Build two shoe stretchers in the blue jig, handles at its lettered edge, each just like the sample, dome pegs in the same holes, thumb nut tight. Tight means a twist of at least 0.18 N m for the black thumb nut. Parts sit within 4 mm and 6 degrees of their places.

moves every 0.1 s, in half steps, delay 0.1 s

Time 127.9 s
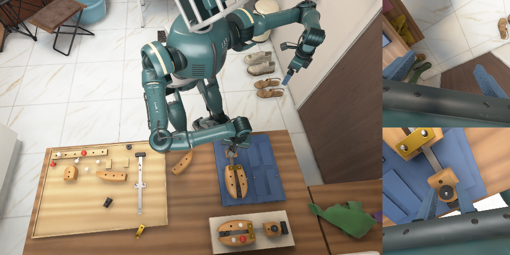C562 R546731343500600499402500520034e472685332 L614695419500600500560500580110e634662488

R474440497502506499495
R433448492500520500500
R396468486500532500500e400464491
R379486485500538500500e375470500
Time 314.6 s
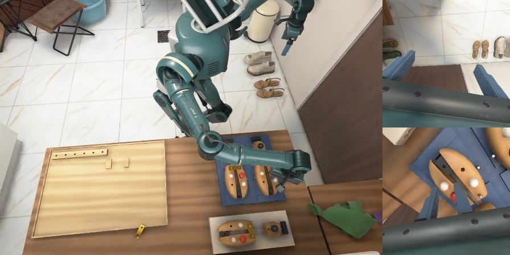C562 R584722305499600500409499541030e508670319 L617695467500600500521500598110e606663538

R376490459505502503500
R372498460505500505500
R372500460505500505500
R372500460505502505500
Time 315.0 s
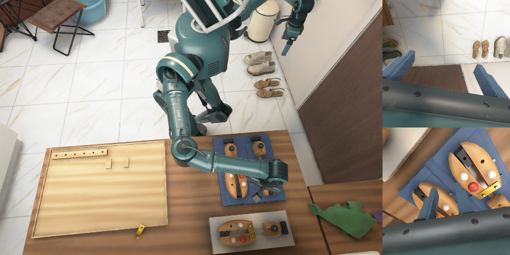C562 R558720297497600503409496541030e484670315 L617695467500600500521500598110e606663538

R372500460505502505500
R374500459505502505500
R374500459505500505500
R372500460505500505500
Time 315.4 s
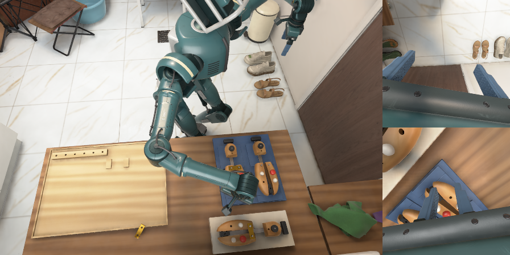C562 R532720288495600507410492542030e465670317 L617695467500600500521500598110e606663538

R371498458505502505500
R373498457505502505500
R374500459505502505500
R374500459505502505500
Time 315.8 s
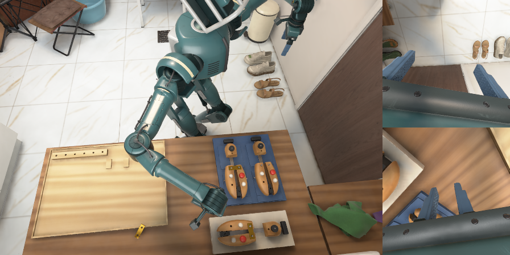C562 R505720279492599511410488542030e451669322 L617695467500600500521500598110e606663538

R372500460
R373498457504500505500
R371498458504500505500
R374500459505500505500
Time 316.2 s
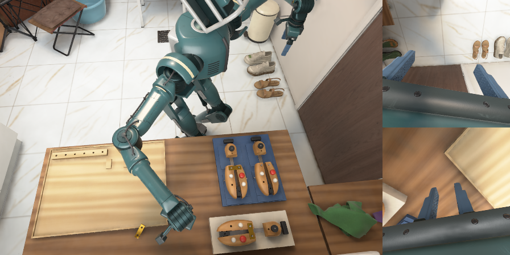C562 R479720270489598515411484543030e443669326 L616694467500600500521500598110e606663538

R374508461505502505500
R388534463
R406560469501500504500
R442572479501500504500
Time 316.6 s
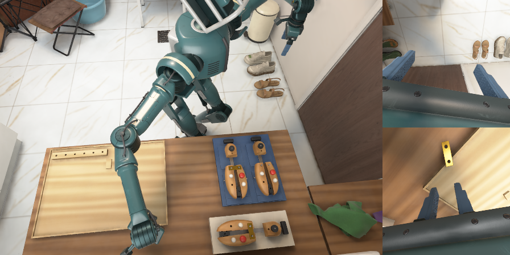C562 R454724263488598519412481543030e444670325 L617695467500600500521500598110e606663538

R474568491
R495542497
R499516498
hold
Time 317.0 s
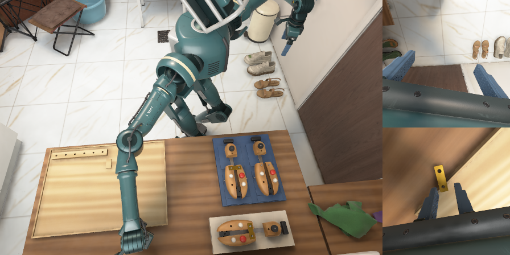C562 R448736261487597519412479543030e447671324 L617694467500600500521500598110e606663538

R502500499
R502502501
R502514501
R503528503502502499500
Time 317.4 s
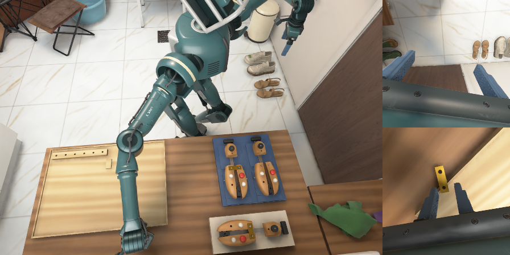C562 R449736261487597519412479543030e447672324 L617695467500600500521500598110e606663538

R503536503
R501532502
R500520500
R500508500
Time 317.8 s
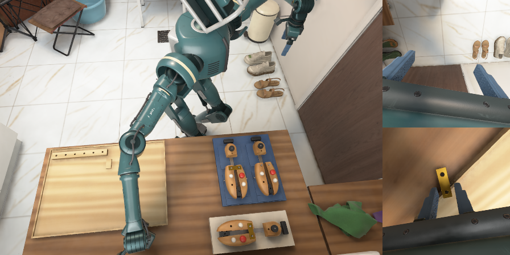C562 R449743261487597520412479543030e448673323 L617695467500600500521500598110e606663538

hold
R500500500
R500500500500500500470
hold
hold
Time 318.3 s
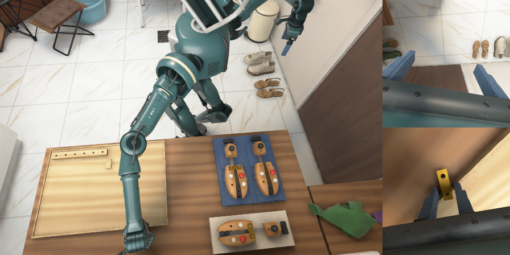C562 R449743261487597520412479543025e448673323 L617695467500600500521500598110e606663538

hold
hold
hold
R500496500
R500470500
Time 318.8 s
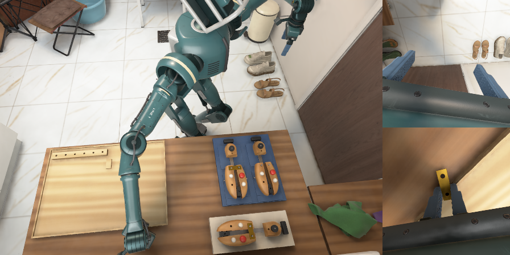C562 R449743261487597520412479543017e448673323 L617695467500600500521500598110e606663538

R500442500
R500428500
R500434500
R502460499
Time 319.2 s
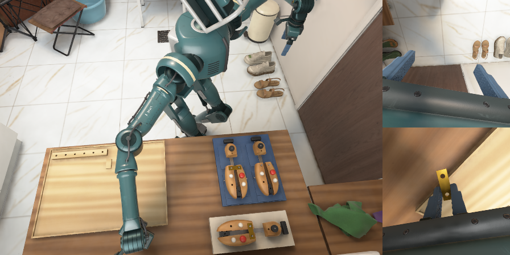C562 R449730261487597520412480543017e446671325 L617695467500600500521500598110e606663538

R501486502
hold
hold
hold
hold
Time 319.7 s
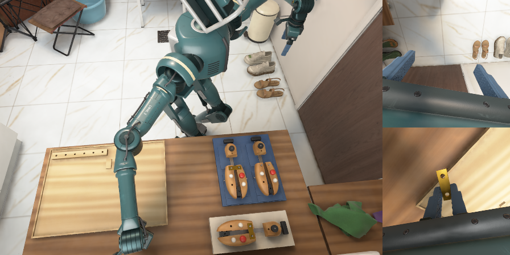C562 R449728261487597520412479543017e445670325 L617695467500600500521500598110e606663538

R509470504501496498500
R524442510501490496500
R560440527501474489500
R596462545502458485500
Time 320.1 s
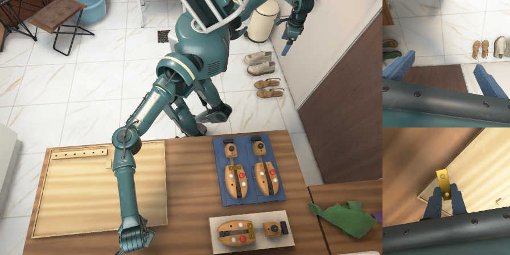C562 R455720264489598519408483535017e443669326 L617694467500600500521500598110e606663538

R616482556501448483500
R623494559501444481500
R625500560500444479500
R625502560500444479500
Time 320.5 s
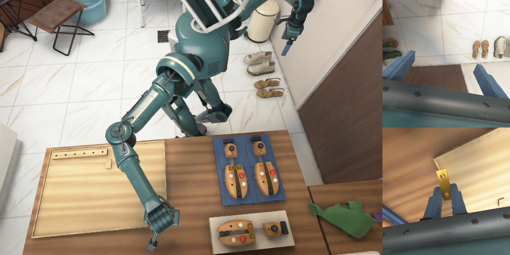C562 R479717276494599515400494498017e439668329 L617695467500600500521500598110e606663538

R625502560498444480500
R627502559498444480500
R625502560497444482500
R625502560495442483500
